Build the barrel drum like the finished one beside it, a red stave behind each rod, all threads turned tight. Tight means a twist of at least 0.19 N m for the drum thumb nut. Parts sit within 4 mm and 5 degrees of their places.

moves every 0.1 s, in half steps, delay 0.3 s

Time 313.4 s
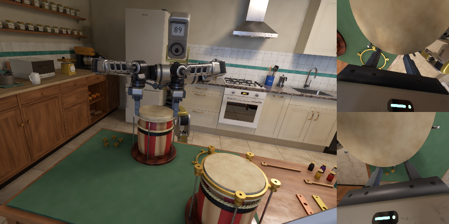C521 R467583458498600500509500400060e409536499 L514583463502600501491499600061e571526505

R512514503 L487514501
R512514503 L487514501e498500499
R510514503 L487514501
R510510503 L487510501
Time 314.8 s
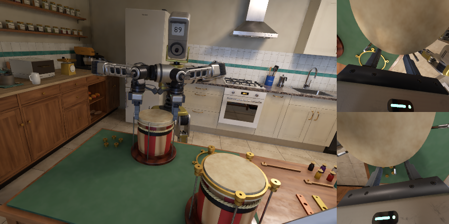C521 R467588458499600500509500400061e408538499 L514588463502600501491499600060e571528505

R500452500e507478498 L506454500
R512452503499500502500 L515458498
R526464505498500506500 L527476493
R545468504500498508500 L549492488
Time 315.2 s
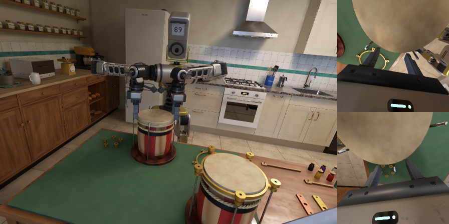C521 R466584458501600500509500400068e408536500 L515584463500600500491500600068e573525505

R565466503500498508500 L569502483
R587466499498500508500 L589512478e564502509
R605472495498500508503e589460445 L602522476500500500503e569506512
R613486489498500508500e601464446 L608530475e571514513
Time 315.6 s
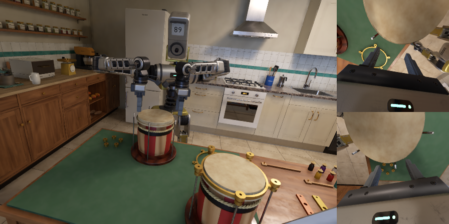C521 R472575459496600499509499400068e415531495 L522579461500600500491500600068e581524506

R616500484498500506500e606476452 L608538475500500500504e567522512
R613516479 L604544474e559524512
R610530476500498500503 L602548476501498498500
R603546470 L600552475
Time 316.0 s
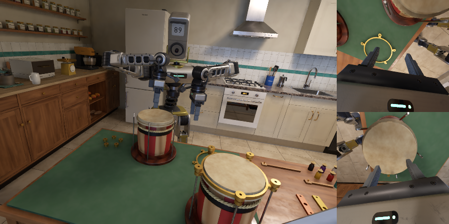C521 R495571458490600497509498400071e436524484 L544584457500600500491500600073e596527510

R598558468499500498500 L597556477500500500503
R590570466499500496500 L597558477500500500500
R582580464500498494500 L595560478e528532510
R570590463500498494500 L591566477
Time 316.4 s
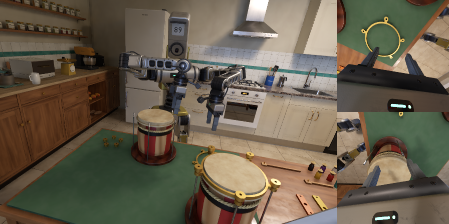C521 R518578453490599498510499401074e458527478 L566595452500600500490500599076e606534513

R561596465502500492503e567554497 L584568479
R549602465502500492500 L571564482
R540602465500500492500 L558556485
R529600468500498492500 L540544490
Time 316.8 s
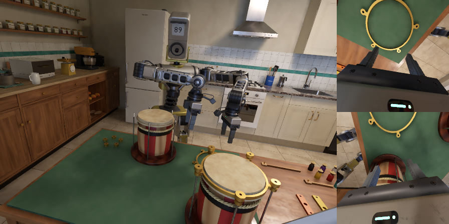C521 R535595447493600498510499401074e475538476 L586608448500600500490500600075e611542514

R519592474500498492500 L524536494500498500500
R509580484 L511540497
R502564492 L504548499
R499538496 L500534500
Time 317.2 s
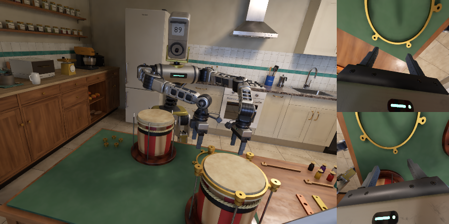C521 R544616440498600500511501401077e485551478 L597619445500600500490500599075e611549514

hold
hold
hold
hold
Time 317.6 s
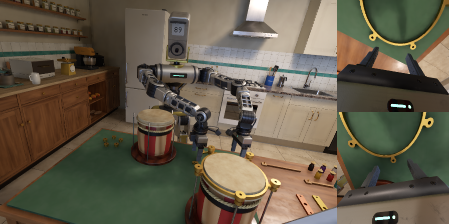C521 R545627439500600500511500401077e487557480 L598627445500600500489500599075e610553514

Re502492499
R500500500e504482499
Re506480500
Re510474501
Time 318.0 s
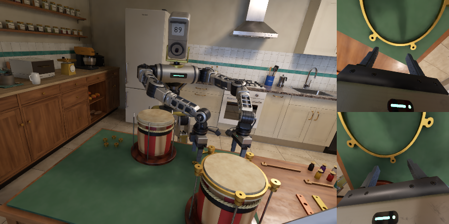C521 R544627439500600500511500401077e487556480 L598627445500600500489500599075e610553514

Re512474501
Re514476502
Re514480502
hold
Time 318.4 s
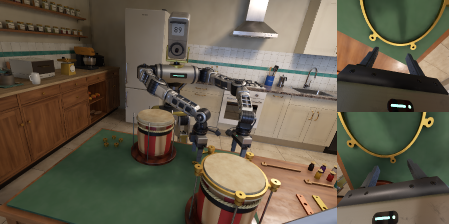C521 R544627439500600500511500401077e489551480 L598627445500600500489500599075e610553514

hold
hold
R500518500 L500518500
R500536500 L498536499
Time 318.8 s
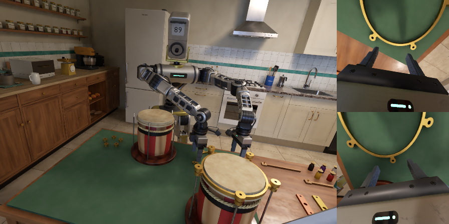C521 R545627439500600500511500401077e490548480 L598627445500600500489500599075e610553514

R501542502 L496542499
R502538501 L497538497e485516496
R504532501 L496532499
R504528501 L496528501
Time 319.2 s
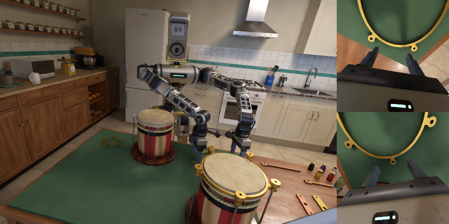C521 R545632439500600500511500401077e492553481 L598632445500600500489500599075e608556513

R502516501 L496516499
hold
hold
R500498500500502500483 L501500502500500500484
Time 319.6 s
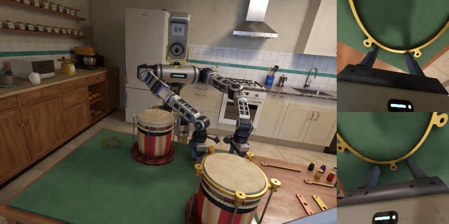C521 R545638439500600500511500401077e494557482 L597638445500600500489500599075e605559512

hold
R500500500500500500500 L500500500
hold
R502500501
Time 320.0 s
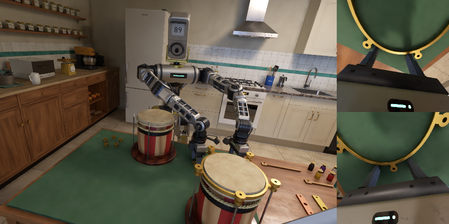C521 R545638439500600500510500401061e494557482 L597639445500600500489500599060e606559512

R508500500 L494500498
R512500501 L488500499
R510498501 L488498499
R510492501 L486492498
R510474503 L486472498
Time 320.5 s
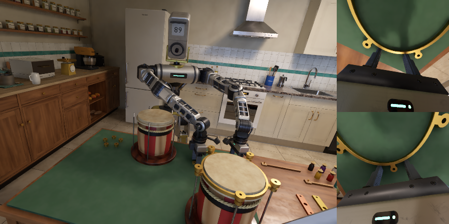C521 R546638439499600500511500401060e495558483 L597639445500600500489500599060e605559512

R509452505 L485452500
R505438503 L482440499
R498432506 L475434501
R490422508e462432486 L466422503e512448503
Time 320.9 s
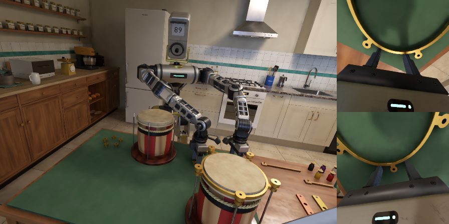C521 R546635439498600500511500401060e494554482 L597635445501600500489500599059e607556512

R483408510 L459408506
R480400513 L454402508
R478400513 L454400508
R478400513 L453400506499502504500
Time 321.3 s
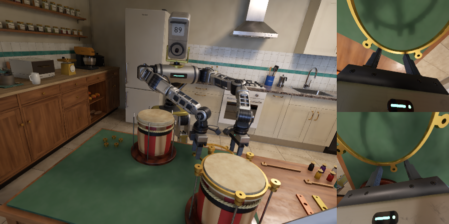C521 R542621439498600500511500401060e486541479 L594621445501600500489500599059e610546513

R478400513e459436508 L453400506e491446502
R475400514e460436512 L450400509
R471402515e455442515 L445402510
R460408516e446450515 L437410512
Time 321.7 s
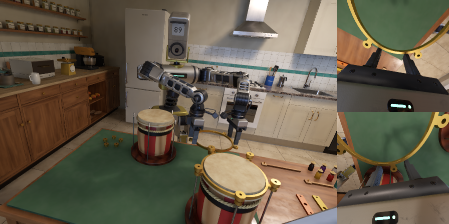C521 R535601441498600499511500401060e475528478 L587601447502600500489500599059e610536514

R449418519e438454516 L426418515
R438434523e426460520 L412432518
R429446524e420470522 L406448520
R422464527e415480525 L397464522
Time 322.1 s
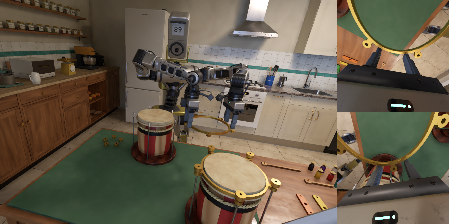C521 R526582443498600499510500401060e464517481 L577582449502600500489500599060e606526514

R418478528501500496500e412488526 L394478523
R416488529e412496528 L392488525
R416494527e413504532 L392494525
R416498527e416510535 L392498525
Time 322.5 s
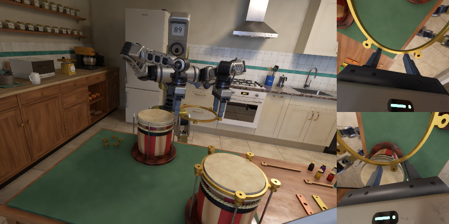C521 R509573447498600499510499401060e446512486 L560573453502600500489500599060e598521512

R416498527e419514540 L392500525
R416500529e422518543 L390500524
R416500527e426524544 L392498525
R422500527e432526544 L397500522
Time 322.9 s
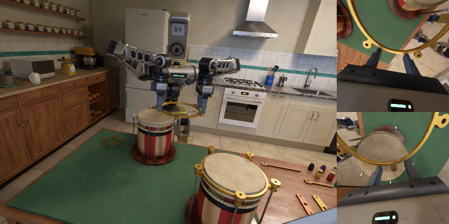C521 R489572452499600499510499401060e427514493 L540572457502600501489500599060e587520509

R434504524e443528541 L408504519
R460518516 L436520514
R489530510 L463530507
R505522505 L481524501
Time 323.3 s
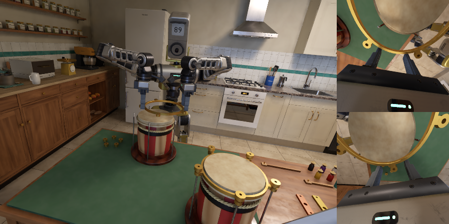C521 R470573456498600499510499400060e412519502 L521573462503600501490500599060e574520507

R509508505
hold
hold
hold
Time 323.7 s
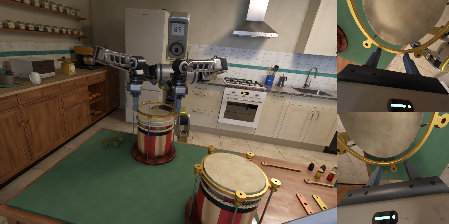C521 R465578458498600500509500400060e410522504 L516578463502600501490500599060e572522506

R512508503501500496500 L487508501
R511518507 L487518503499502504500
R511520507e495518497 L486520505
R512516503e495520495 L487516503
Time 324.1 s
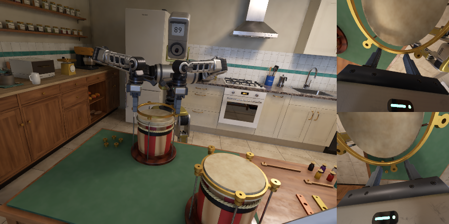C521 R465578458498600500509500400060e410522504 L516578463502600500490500600060e572523506

R512512501e499512496 L487512503498500506500
R512510501 L487510501
R512508503 L485508502
R510508503 L485508502
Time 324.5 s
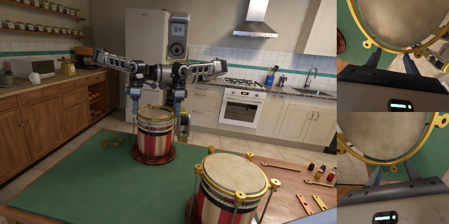C521 R465582458498600500509500400060e409525503 L516582463503600501491500600060e573524506

hold
hold
hold
R512502503 L487504503
